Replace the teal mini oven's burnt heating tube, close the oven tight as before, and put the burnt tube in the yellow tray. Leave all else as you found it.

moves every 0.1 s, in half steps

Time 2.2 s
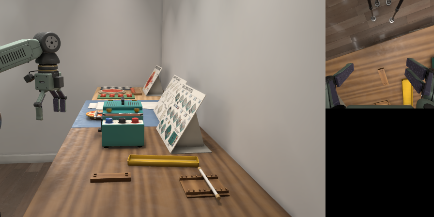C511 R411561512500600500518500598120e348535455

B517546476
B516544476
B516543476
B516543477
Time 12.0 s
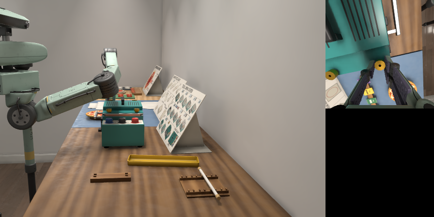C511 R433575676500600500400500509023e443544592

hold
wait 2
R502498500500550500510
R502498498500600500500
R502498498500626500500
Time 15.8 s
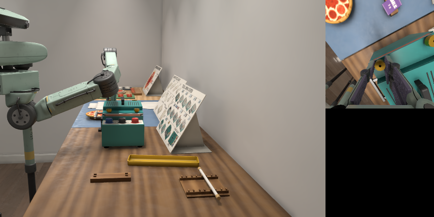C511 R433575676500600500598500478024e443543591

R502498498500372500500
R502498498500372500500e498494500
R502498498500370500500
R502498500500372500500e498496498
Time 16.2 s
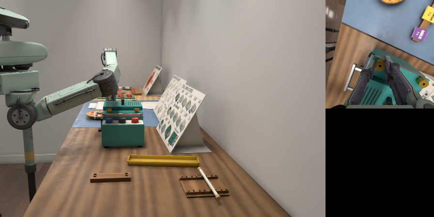C511 R432575676500600500578500563024e443543591

R504498499500372500500e498494500
R504498499500372500500
R504498499500372498500e500496498
R504498499500374498500
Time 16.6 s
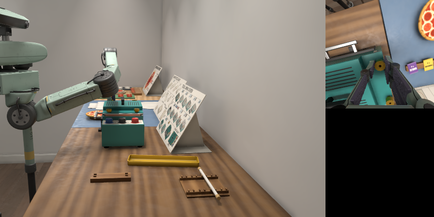C511 R432575676499600500500500600024e443543591

R502498502500372500500e498498502
R502498502500372500500e498494498
R502498502502372500500
R502498502502374500500
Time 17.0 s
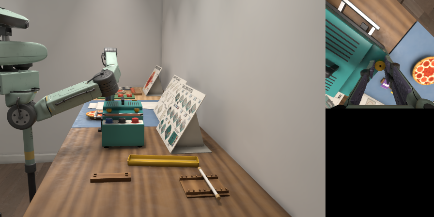C511 R433575676499600500421500561024e443543591

R502498502502382500500
R502498502502424500500
hold
R500498502
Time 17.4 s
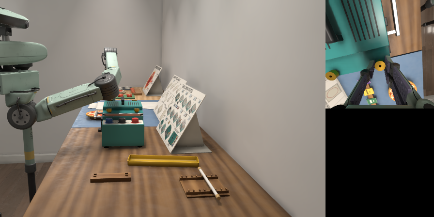C511 R433575676499600500400499509024e444547592

hold
R500498502500508500510
R500498502500550500500
R500498502500596500500
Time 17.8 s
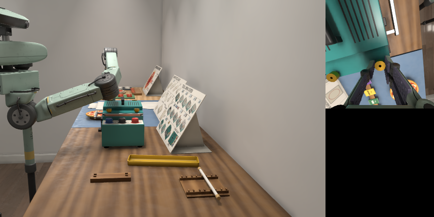C511 R433575676499600499402499521024e443546592

R500498502502624498500
R500498502500628498500
R500498502500632500500
R500498502500632500500
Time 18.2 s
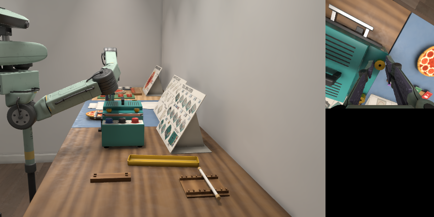C511 R433574676500600500454500589034e442540591

R500500500500628500500
R500500500500628500500
R500500500500628500500
R500500500500628500500e493486493
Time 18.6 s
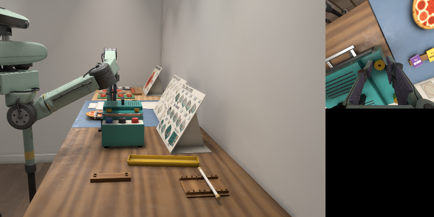C511 R433574676500600500541500591034e439534589

R498500500500626500500e500500498
R500500500500628500500e502504500
R500500500500628500500e502502500
R500500500500628500500e502504500
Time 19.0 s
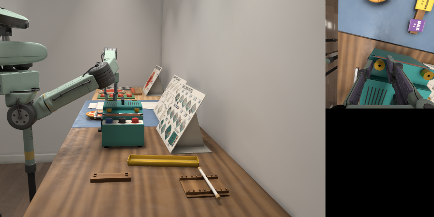C511 R433574676500600500597500525034e439534588

R500500500500628500500
R500500500500626500500e498498500
R500500500500626500500e498496500
R500500502500626500500e502506502
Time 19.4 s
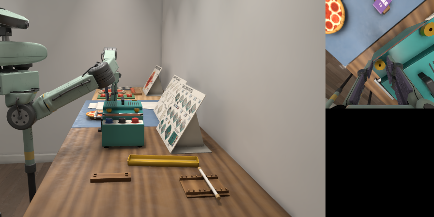C511 R433574676500600500581500441034e439533588

R500500500500628500500e500496500
R498500500500628500500e502506502
R500500500500628500500e498498500
R502500500500626500494e502504502
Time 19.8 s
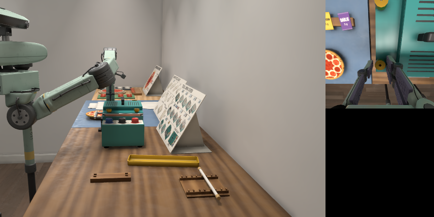C511 R433574676500600500504500400034e439533588

R502500500500630500500e500496500
R500500500500610500487e505508503
R500500500500526500500
R500500500500434500500
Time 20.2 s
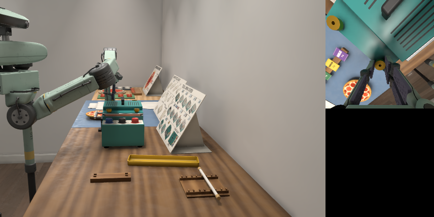C511 R433574676500600500443500418025e440535589

R500500500500384500500e512534512
R500500500500372500495
R500498500500372500500
R500498500500372500500
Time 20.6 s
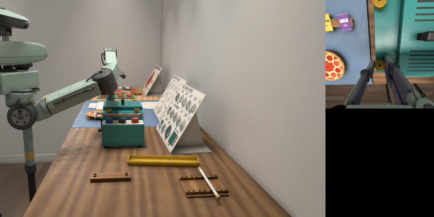C511 R433574676500600500523500403024e442541591

R500498500500372500500e503508504
R500498500500372500500
R500498500500374500500e500500500
R500498500500374500500e498494498
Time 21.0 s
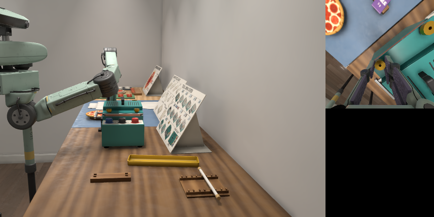C511 R433574676500600500590500457024e443543592

R500498500500372500500
R500498500500372500500e498494498
R500498500502370500500
R500498502502372500500e500500500
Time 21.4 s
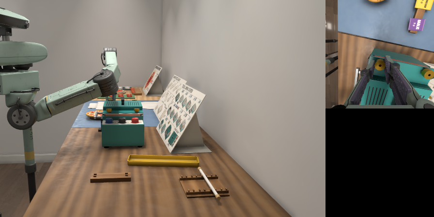C511 R433574676500600500589500545024e443543591

R500498502500374500500e498494498
R500498502500372500500
R500498502500372500500e498494500
R500498502500374500500e499498496
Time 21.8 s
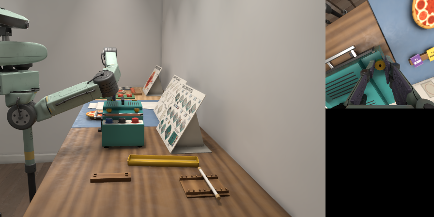C511 R433574676500600500521500598024e443543591

R500498502500374500500
R500498502500374500500e498496498
R500498502500374500500
R500498502502374500500e500500502
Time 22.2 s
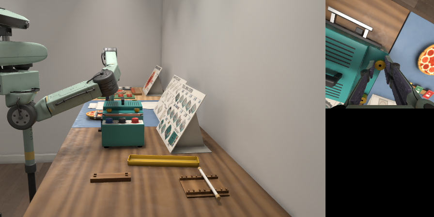C511 R433574676500600500437500578024e442543591

R500498502502370500500e500496498
R500498502500380500500
R500498502500424500500
R500498502500468500500
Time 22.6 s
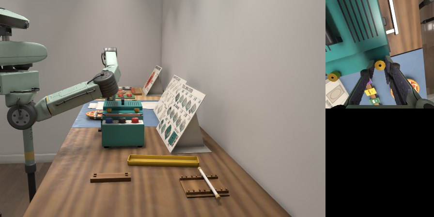C511 R433574676500600500401500512024e443544592

hold
hold
R500500500500550500510
R500502500500600500500
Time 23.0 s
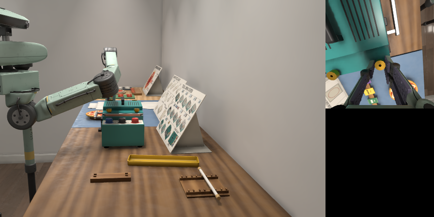C511 R433574676500600500402500520026e443543592

R500502500500626500500
R500500498500630500500
R500500498500628500500
R498500500502626500500
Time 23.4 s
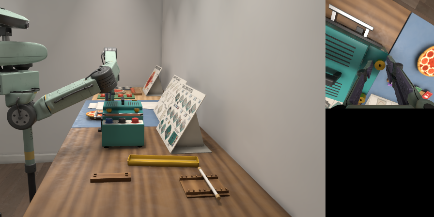C511 R433574676500600500453500589035e441538589

R498500500500628500500
R500500498500628500500e493482493
R500500500500628500500e497492496
R500500500502628500500e502504500
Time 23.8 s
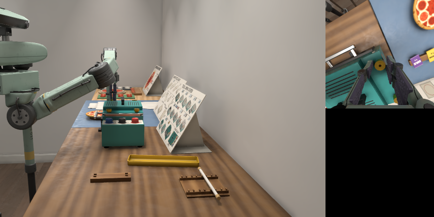C511 R433574676500600500540500591035e439533588

R500500500500628500500
R500500500500626502500e502504500
R500498500500628500500e502502500
R500500500500628500500e504508501
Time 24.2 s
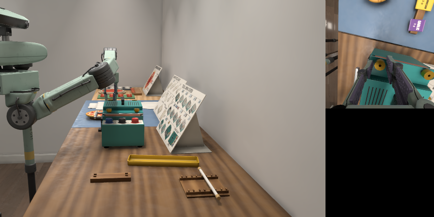C511 R433574676500600500597500525035e439534588

R500500500500626500500e498496500
R500500502500626500500e502506502
R500500500500626500500
R500500500500626500500e502504502
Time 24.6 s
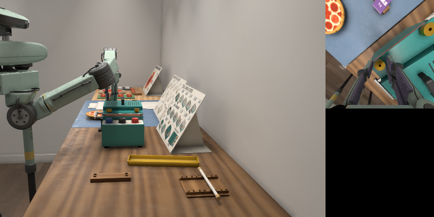C511 R433574676500600500580500440035e439533588

R500500500500626500500
R500500502500628500500e502506500
R500500500500628500500
R500500500500626500494e502506502
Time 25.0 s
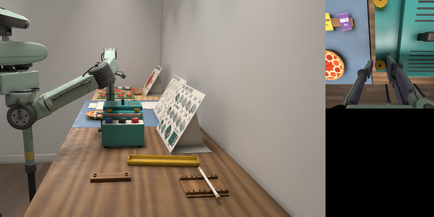C511 R433574676500600500503500400035e439533588

R502500500500626500500e500500500
R500502500500610500486e500502500
R500500500500528500500
R500498502500434500500
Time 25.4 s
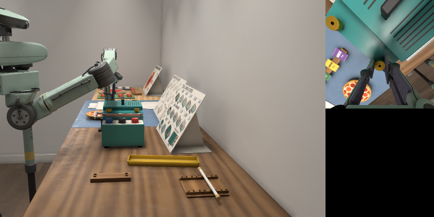C511 R433575676500600500443500418024e439534588

R500498502500384500500e516536512
R498498502500374500495
R498498500500370500500
R498498500500372500500
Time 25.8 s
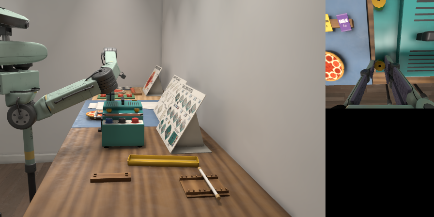C511 R433575676500600500523500403024e442540590

R498498500500372500500
R498498500500372502500e500506502
R498498500500374500500
R498498500500374500500e497494496
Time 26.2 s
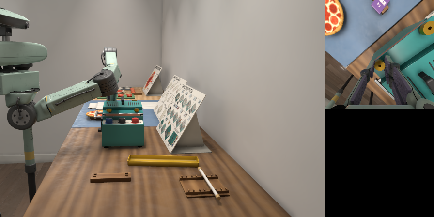C511 R433574676500600500590500457024e442543591

R498498500500372500500
R498498500500372500500e500498500
R500498498500372500500e500496498
R500498498500374500500
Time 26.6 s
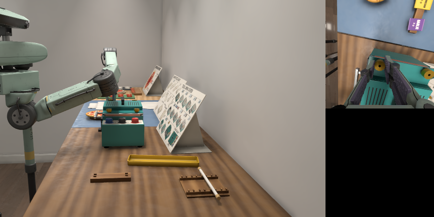C511 R433574676500600500590500544024e442542591

R500498498500372500500e500498498
R500498500500370500500e498494500
R500498500500374500500
R500498500500374500500e500498500
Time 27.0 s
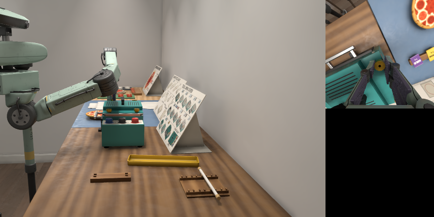C511 R433574676500600500521500598024e443543591

R500498500500372500500
R500498500500374500500e498496498
R502498500500374500500e498496498
R502498500500374500500
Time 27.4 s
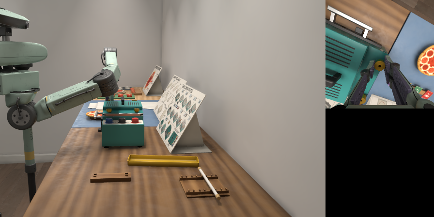C511 R433574676500600500437500577024e442542591

R502498500500374500500
R500498500500380500500
R500498500500424500500
R500498500500466500500
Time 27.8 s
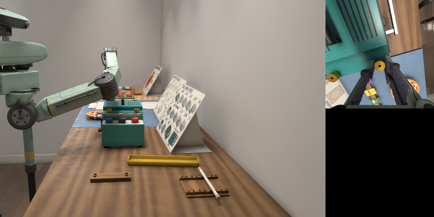C511 R433574676500600500401500512024e443546593

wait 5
R502496500
hold
hold
R500500500
hold
hold
hold
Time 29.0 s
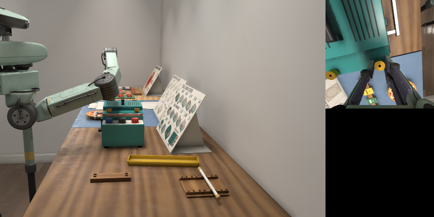C511 R433574676500600500400500509024e443546593

R502498500500550500510e490460485
R502496500500600500500
R502496500500628498500
R502498500500628500500e492478491
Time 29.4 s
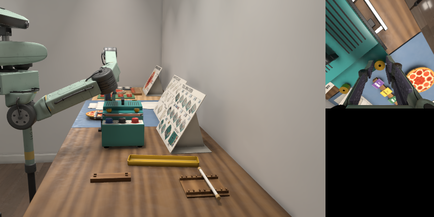C511 R433574676500600500420500560034e441539590

R502500500500628500500
R500500500500628500500
R498500500500626500500
R500500500500626500500e491478491
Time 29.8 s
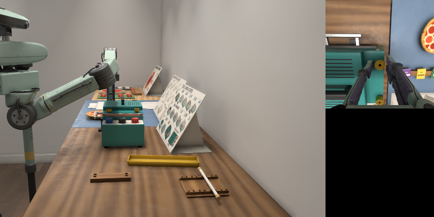C511 R433574676500600500497500600034e439534588

R500500500500626500500e500500498
R500498500500628500500e502502498
R500500500500628500500e504506499
R500500500500628500500e500498498
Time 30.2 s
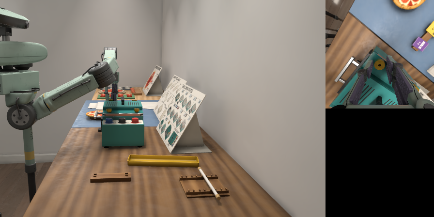C511 R433574676500600500576500565034e439533588

R500502500500628500500e502504500
R500500500500628500500e498498498
R500500500500626500500e502504502
R500500500500626500500e500498500
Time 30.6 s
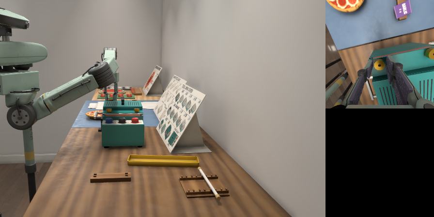C511 R433574676500600500598500481034e439533588

R500500502500628500500e502504500
R500500500500628500500e498498500
R500500500500626500500e500504502
R500498500500628500500e498496500
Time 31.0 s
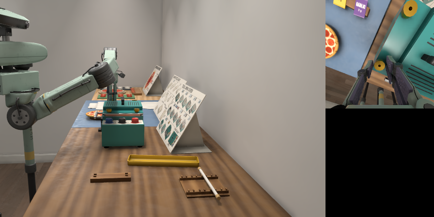C511 R433574676500600500546500411034e439534588

R500500502500628500500e502504502
R500500500500628500494e500496500
R500502500500628500500e498496500
R500500500500612500488e500500500
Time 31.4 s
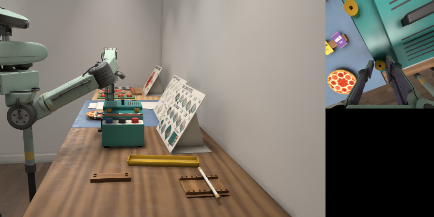C511 R433574676500600500460500408028e439533588

R500498500500530500500
R500498500500436500500
R500498500500384500500
R500498500500372500495e514540512
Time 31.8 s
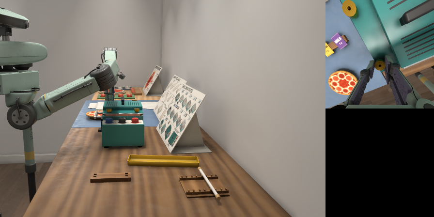C511 R433574676500600500479500402025e440537589

R500498500500374500500
R500498500500372500500
R500498500500374500500e502506502
R500498500500374500500
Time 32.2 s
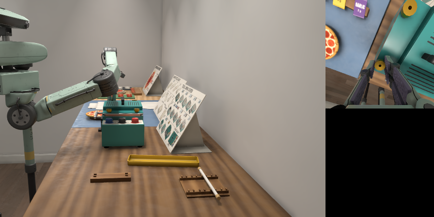C511 R433574676500600500563500423024e442542591

R502498500500372500500e500504502
R502498500500372500500e497494496
R502498500500372500500
R502498500500374500500e500496498
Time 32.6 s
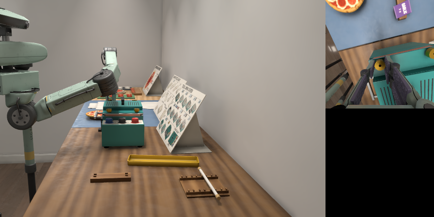C511 R433574676500600500600500502024e442543591

R502498500502374500500e500496498
R502498500502372500500
R502498500500374500500e498494498
R502498500500372500500
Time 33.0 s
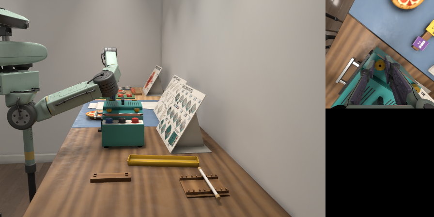C511 R433574676499600500561500579024e442543591

R502498500500374500500e500498498
R502498500500374500500e498494498
R502498500502374500500
R502498502502374500500e500498498
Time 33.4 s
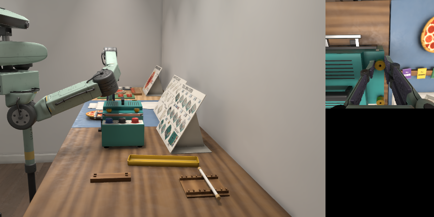C511 R433574676499600500477500597024e442543591

R502498502500372500500
R502498502502374498500
R502494502502374500500e503512506
R502492502502380500500e496488499
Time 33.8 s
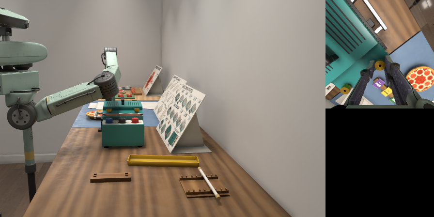C511 R433574676499600500409499542024e443545592

R500490500500424498500e493480495
R500496500500468498500
R500500500500494500500
hold
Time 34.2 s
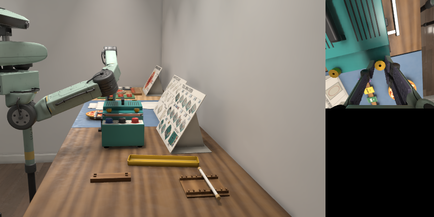C511 R433573676500600500400500509024e442542592

R498496500500502500500
R494480499500516500500
R489464498500532500500
R472466492500554500500
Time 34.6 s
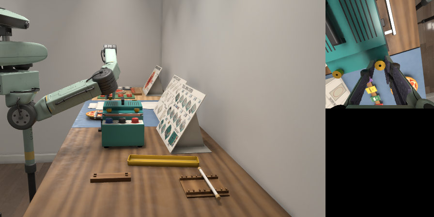C511 R432569676500600500402500520024e441540592

R451480488500572500500
R437502484500594500500
R430520483500608502500
R432536483500618502500
